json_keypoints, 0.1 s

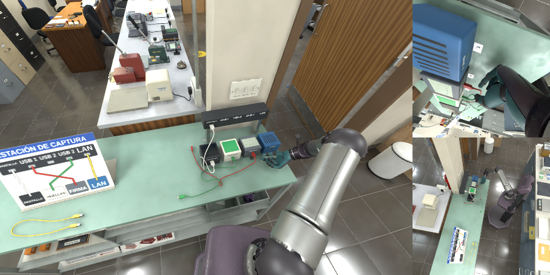R 563 -65 912, -3 100 -7, -6 -7 -100, 8, tips 14 31 124, 15 63 126, 6 44 74, -10 40 66, -22 39 59. Base. Camera 19 164 1684, 63 10 -77, 16 -99 0
{"arm": {"points": [566.3, -184.3, 920.4, 563.4, -63.7, 925.6, 561.8, -65.7, 897.7], "thumb": [14.4, 30.5, 124.3], "index": [15.4, 63.4, 125.7], "middle": [6.2, 43.6, 73.9], "ring": [-10.0, 40.2, 65.9], "little": [-21.7, 39.2, 59.4]}, "base": [0.0, 0.0, 0.000]}

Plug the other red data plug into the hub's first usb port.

{"arm": {"points": [530.0, -163.0, 947.7, 536.3, -42.1, 949.4, 536.0, -45.8, 917.9], "thumb": [15.4, 27.6, 124.3], "index": [15.4, 65.4, 125.7], "middle": [5.8, 43.1, 73.6], "ring": [-10.0, 40.1, 65.5], "little": [-21.5, 39.2, 59.4]}}
